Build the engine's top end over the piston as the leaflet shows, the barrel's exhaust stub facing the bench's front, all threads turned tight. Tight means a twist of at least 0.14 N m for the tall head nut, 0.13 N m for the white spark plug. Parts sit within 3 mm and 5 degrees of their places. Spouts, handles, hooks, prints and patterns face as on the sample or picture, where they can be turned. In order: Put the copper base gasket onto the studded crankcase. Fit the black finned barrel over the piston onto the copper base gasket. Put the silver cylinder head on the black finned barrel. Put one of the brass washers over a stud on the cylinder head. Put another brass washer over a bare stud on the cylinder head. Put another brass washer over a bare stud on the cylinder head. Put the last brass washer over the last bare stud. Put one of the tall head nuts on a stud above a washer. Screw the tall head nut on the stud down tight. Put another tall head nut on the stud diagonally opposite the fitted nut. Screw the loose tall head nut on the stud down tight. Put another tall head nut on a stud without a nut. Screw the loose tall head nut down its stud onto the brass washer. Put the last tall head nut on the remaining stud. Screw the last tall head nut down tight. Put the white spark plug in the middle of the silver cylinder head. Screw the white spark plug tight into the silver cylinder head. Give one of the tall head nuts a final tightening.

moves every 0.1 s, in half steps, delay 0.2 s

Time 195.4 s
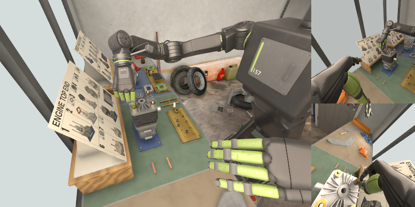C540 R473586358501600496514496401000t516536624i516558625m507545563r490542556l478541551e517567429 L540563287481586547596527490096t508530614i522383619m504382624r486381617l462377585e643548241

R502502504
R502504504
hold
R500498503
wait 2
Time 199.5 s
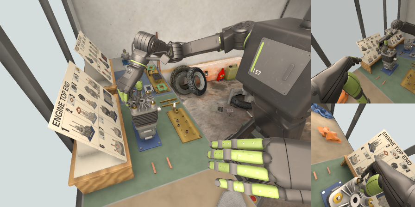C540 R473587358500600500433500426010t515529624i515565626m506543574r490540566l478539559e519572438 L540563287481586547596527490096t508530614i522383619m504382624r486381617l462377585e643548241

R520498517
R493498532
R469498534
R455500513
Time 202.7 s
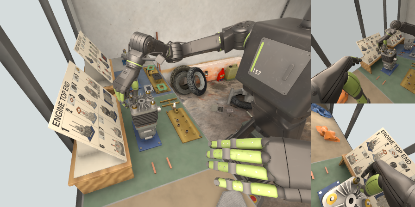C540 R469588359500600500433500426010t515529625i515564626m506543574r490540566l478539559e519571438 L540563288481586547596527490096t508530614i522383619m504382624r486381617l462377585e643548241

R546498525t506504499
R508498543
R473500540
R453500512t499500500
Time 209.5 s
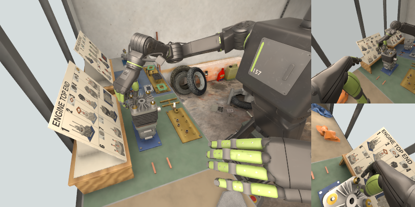C540 R470589357500600500433500426011t514528625i515565625m506543574r490540566l478539559e519572436 L540563288481586547596526490096t508530614i522383619m504382624r486381617l462377585e643548241

R548498523t508502500
R512498541
R476500539t501500500
R453500512
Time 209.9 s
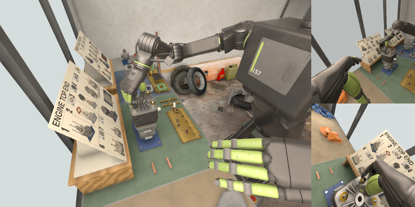C540 R477588359499600500433499425010t515529624i515565626m506543574r490540566l478539559e520573439 L540563287481586547596527490096t508530614i522383619m504382624r486381617l462377585e643548241

R450500490t499500500
R488500469
R525498466
R539496484
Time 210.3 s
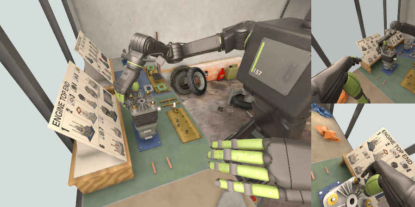C540 R470589358500600500433500426011t514528625i515565625m506543574r490540566l478539559e519572436 L539563288481586547596526490096t508530614i522383619m504382624r486381617l462377585e642548241

R535496504t506503500
R511496516t507504500
R490498520t502501500
R486500515
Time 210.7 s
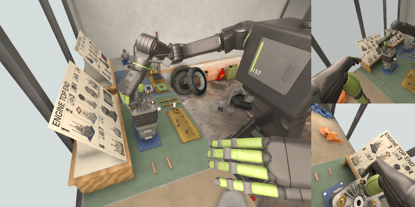C540 R475588357499600500433499425010t515529624i515565625m506543574r490540566l478539559e519573437 L540563287481586547596527490096t508530614i522383619m504382624r486381617l462377585e643548241

Rt499499500
hold
hold
hold
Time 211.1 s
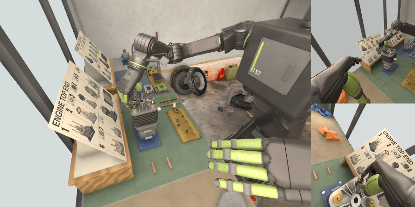C540 R473589358500600500433500426010t516529625i515565625m506543574r490540566l478539559e520573438 L540563287481586547596527490096t508530614i522383619m504382624r486381617l462377585e643548241

R502498504
Rt499505500i500495500
hold
Rt500505500i501495500
Rt500505500i500498500
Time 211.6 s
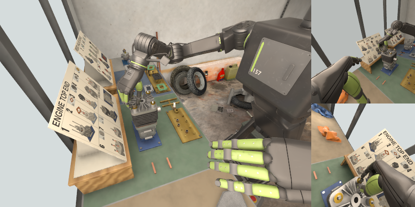C540 R473588359500600500433500426007t515531625i515562626m506543574r490540566l478539559e520573438 L540563287481586547596527491096t508530614i522383619m504382624r486381617l462377585e643548241

Rt500505500i500499500
Rt501507498i501491498
Rt503520492i504477491m500500498r500500497l501501498
Rt505532483i507465481m500500497
R502498501500502500500t505537480i508462478m500500497r500500497l501501497
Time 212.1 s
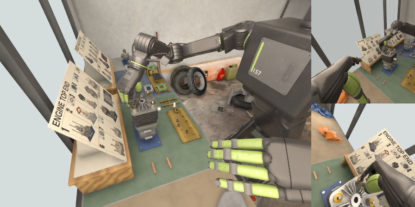C540 R473588359500600500433500426002t515535625i515561626m506543574r490540566l478539559e520573438 L540563287481586547596527490096t508530614i522383619m504382624r486381617l462377585e643548241

R504498501500510500500t507538478i509461475m500500497r500500497e498496499
R507496500500520500500m500500497r500500497l500500498e497492498
R507496500500530500500m500500497r500500497l500500498
R507496500500536500500t511534480m500500497r500500497l500500498
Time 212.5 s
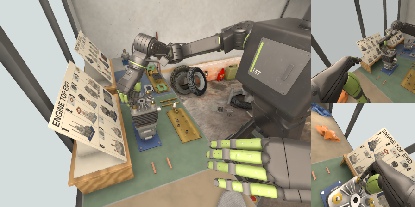C540 R473589359500600500429500429000t511540622i516556625m506544570r490541562l479540556e520572439 L540563287481586547596527490096t508530614i522383619m504382624r486381617l462377585e643548241

R507496500500540500500
R507496500500540500500t514533481m500500497r500501497l500501498
R507494500500540500500
R507494500500540500500t516532481m500500497l500501498
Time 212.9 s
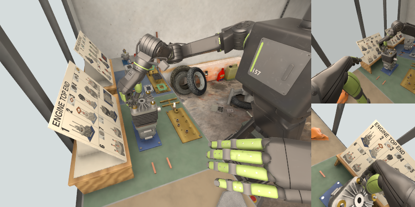C540 R473589359499600500414499448000t508542621i516555624m506544567r490540559l479540554e519572437 L540563287481586547596527491096t508530614i522383619m504382624r486381617l462377585e643548241

R507494500500540500500
R509494502501536498500t513530482i507466477m500501498r499501499l500501499
R510494503501522498500t512525485i507467478
R514492505t509517490i507468479r500502499
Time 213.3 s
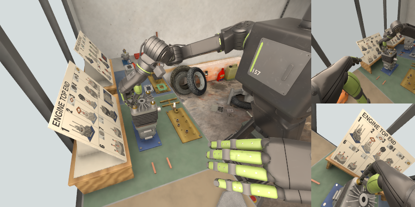C540 R472589358499600499402499479000t512556615i517551623m506544563r490541557l478541551e518572430 L540563287481586547596527491096t508530614i522383619m504382624r486381617l462377585e644548241

Rt509517490
Rr500501500
Rt510518489i507467477
Rm500499500
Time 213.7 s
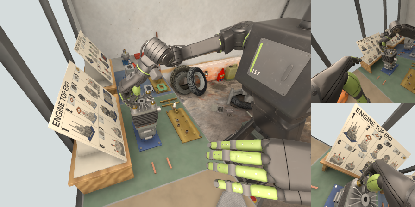C540 R472589358499600499401499486000t510557615i518550623m506546563r490543556l478542551e518572429 L540563287481586547596527490096t508530614i522383619m504382624r486381617l462377585e644548241

R505496504500500500500i507467477
Rt510518488
Rt510518487i508468479
Rt509518487i508469479
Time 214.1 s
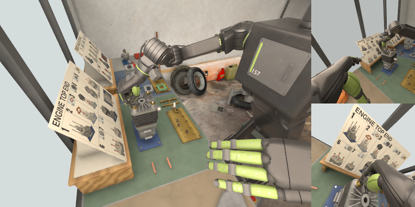C540 R471589358499600500401499486000t509557616i518548622m506546563r490543556l478542551e518572429 L540563287481586547596527490096t508530614i522383619m504382624r486381617l462377585e644548241

Rt509518486
R503498502500500500500t508514490i508473484m500500498r500501498l500501499
Rt507508494i507480490m500501498l500501498
R506496505t505501499i503487496m500501498r500501498
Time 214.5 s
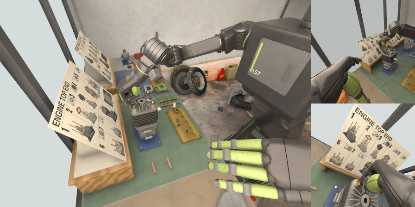C540 R471589358499600499401499486000t509556615i517548623m506546563r490543556l478542551e518572429 L540563287481586547596527491096t508530614i522383619m504382624r486381617l462377585e644548241

Rt505495501i504496500m500501498r499501498l500501498
Rt504488504i503504502m500500498
Rt504489503i503505501m500498501r500500501l501499502
Rm500498504r500499504l501498504
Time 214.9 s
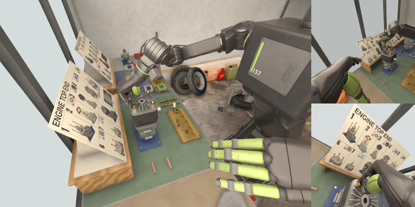C540 R471589358499600499401499487000t509551616i520548625m506547560r490544554l478543548e518572429 L540563287481586547596527491096t508530614i522383619m504382624r486381617l462377585e643548241

Rm500498506r500498505l501498505
R502498501500500500500m500499505r500498504l501498504
Rm500499503
Rt502493504i499499500m500500502r500500501
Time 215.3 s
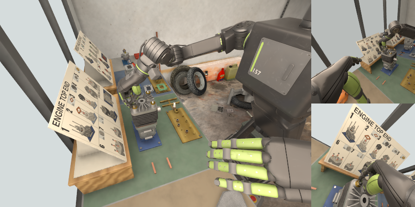C540 R471589359499600499401499487000t510548616i521553626m506544565r490542558l478541553e518572429 L540563287481586547596527490096t508530614i522383619m504382624r486381617l462377585e643548241

Rt503494504r500500501
Rt503494505m500500501l500500501
Rt503491505i498502501m500499503r500500502l500500502
Rt503485505i498508501m500499505r500499504l500500503
Rt503482504i498511501m500500506r500499505l500500503
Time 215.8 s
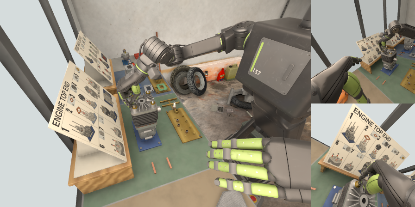C540 R470588359499600499401499487000t510547618i520553626m506544568r490542560l478540555e518572429 L540563287481586547596527490096t508530614i522383619m504382624r486381617l462377585e643548241

Rt504481505i498510500r500499503
Rt505478506i498510500r500500502l500500502
Rt506476507i498507500r500500501
Rt507474507i499506499
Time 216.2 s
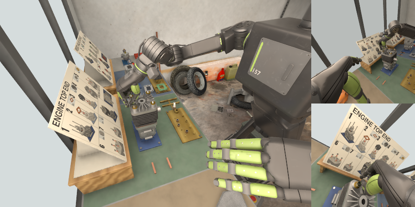C540 R470588359499600499401499487000t512543619i517561628m506544574r490540565l478540558e518572429 L540563287481586547596527490096t508530614i522383619m504382624r486381617l462377585e643548241

Rt508472507i499505499l501499500
Rt509471506i499501497l501499500
Rt510470505
Rt511470505l500500501
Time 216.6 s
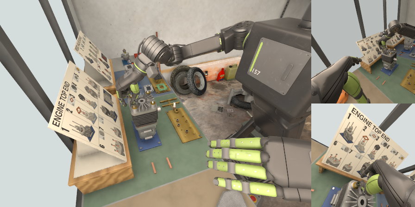C540 R469587360498600499401498487000t513540621i516566627m506544574r490540566l478539559e518571429 L540563288481586547596527490096t508530614i522383619m504382624r486381617l462377585e643548241

Rt511469504
Rt511468504
R523508490501494498500t511467503 L506498499
R536506489501480498500t511466503
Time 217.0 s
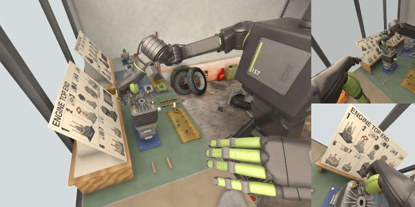C540 R469587360498600499401498488001t514538622i515564625m506544574r490540566l479539560e518571429 L540563288481586547596527490096t508530614i522383619m504382624r486381617l462377585e643548241

R544504491501464496500t511465503
R540504487501450496500t512462503
R512496497500442500500t499501500
R499500502500426500500t491519499
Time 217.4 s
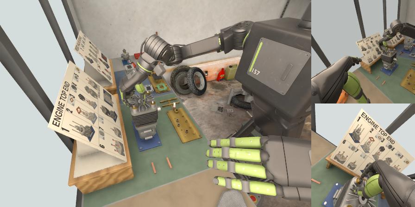C540 R474588359500600500405500470030t524510626i515564625m506544574r490540566l478539560e518572432 L540563288481586547596527490096t508530614i522383619m504382624r486381617l462377585e644548241

R496502505498418499500t491522499
R498498506498426499500t495514499i500499500
R500496503497442500500
R503494502499464502500
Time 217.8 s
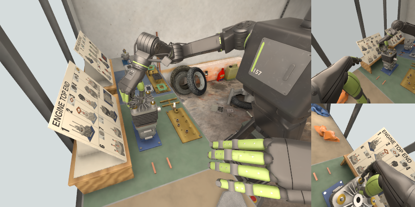C540 R474588358501600500434500425015t516525625i515565625m506544574r490540566l478539560e520573438 L540563287481586547596527491096t508530614i522383619m504382624r486381617l462377585e643548241

R503496502500480500500
hold
hold
hold
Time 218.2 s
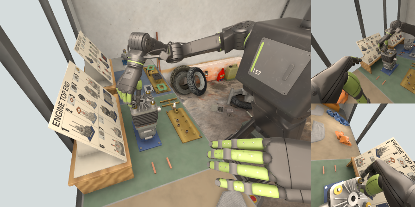C540 R474588358500600500455500411011t515528625i515564625m506544574r490540566l478539560e519572438 L540563287481586547596527490096t508530614i522383619m504382624r486381617l462377585e643548241

R496502502499486502500
R493504500499472502500
R496500499500460500500
R499498502500448500500
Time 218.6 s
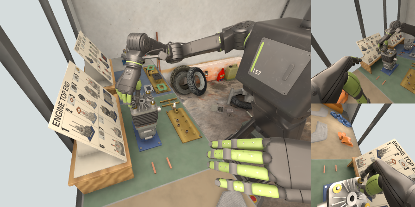C540 R473588358500600499464499407011t515528625i515564625m506544574r490540566l478539560e519572437 L540563287481586547596527490096t508530614i522383619m504382624r486381617l462377585e643548241

R502498504500432500500
R502498504500426500500
R500496503499452502500
R502496501499482502500
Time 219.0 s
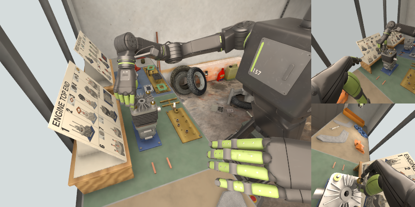C540 R473589358501600500504500400011t515528625i515564625m506544574r490540566l478539560e518569432 L540563287481586547596527490096t508530614i522383619m504382624r486381617l462377585e643548241

hold
hold
hold
hold
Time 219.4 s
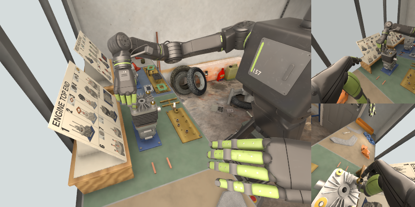C540 R473588358500600499519499402011t515528625i515564625m506544574r490540566l478539560e517567428 L540563287481586547596527490096t508530614i522383619m504382624r486381617l462377585e643548241

Rt500506500i501495500
hold
Rt500506500i501495500
Rt500501499i500495500
Rt500503499i500499500
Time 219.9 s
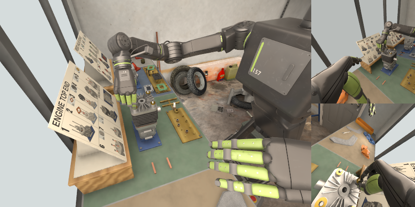C540 R473588358500600499518499402004t515533625i516560625m506544574r490540566l478539560e517567428 L540563287481586547596527491096t508530614i522383619m504382624r486381617l462377585e643548241

Rt501519493i502484493m500500498r500500499l500500498
Rt504534485i506469484m500500497r500500497
Rt506543476i509461475m500500497l501500497
R503498502500502500500t506541477m500500497r500500497
R503498502500510500500m500500497r500500497l501501497
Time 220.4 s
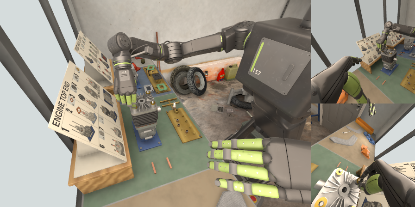C540 R473588358500600499518499402001t515535624i516558625m506544573r490540565l478539558e517567428 L540563287481586547596527490096t508530614i522383619m504382624r486381617l462377585e643548241

R505498504500522500500m500500497r500500497
R506496505500532500500t511536479m500500497r500500497l500500498
R506496505500536500500t513535480m500500497r500501497l500500498
R506496505500538500500
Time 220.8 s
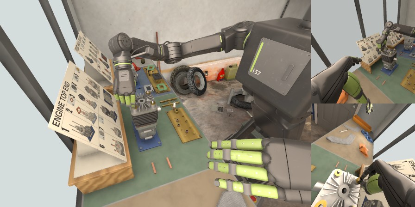C540 R473589358500600500507499400000t509541622i516556624m506544569r490540561l479540555e517569431 L540563287481586547596527491096t508530614i522383619m504382624r486381617l462377585e643548241

R506496505500540500500t516535480i508465477m500500497r500501498l500501498e505504524
R505496506500540500500
R505496506500540500500t514532481m500500497r500501498l500501498
R507496508500540500500
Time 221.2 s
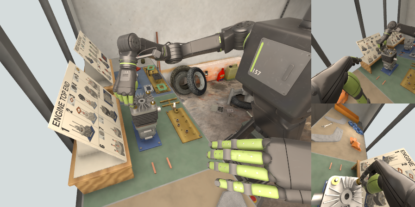C540 R473589357500600499482499402000t506543621i517554624m506544566r490541558l479540553e518570435 L540563287481586547596527491096t508530614i522383619m504382624r486381617l462377585e643548241

R505496514503538500500t509518489i507469479m500500499r499501499l500501499
R504496515500524500500r499501499
R504494515500510500500
R504494515
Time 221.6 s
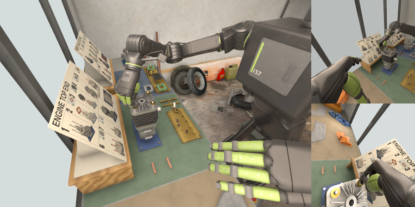C540 R473589356500600499455500411000t510557615i518549622m506546563r490542556l478542551e519572438 L540563286481586547596527491096t508530614i522383619m504382624r486381617l462377585e644548241

Rt510518488i506469479
R504496505500500500500
Rt510518488
Ri507471480
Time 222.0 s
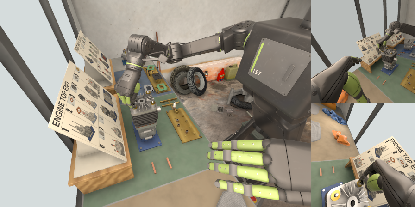C540 R473589356500600499451499413000t509557615i518549622m506546563r490543556l478542551e519572438 L540563287481586547596527491096t508530614i522383619m504382624r486381617l462377585e643548241

Rt509518487i507471481
Ri508471481
R502498504500500500500t508517487i508472482m500499499r500501500
R502498504t507511492i507478488m500501498r500501498l500501498
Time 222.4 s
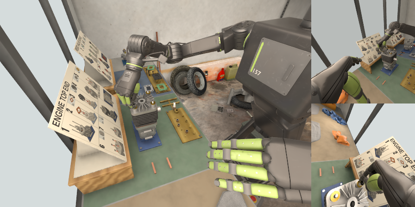C540 R473589356500600499451499413000t509557615i518548622m506546563r490543556l478542551e519572437 L540563287481586547596527490096t508530614i522383619m504382624r486381617l462377585e643548241

Rt506505496i505486494
Rt505498500i504494500m500501498r500501498
Rt504492503i503502502m500501498r500501498l500501498
Rt504488504i503506502m500499499r500501500l500500501
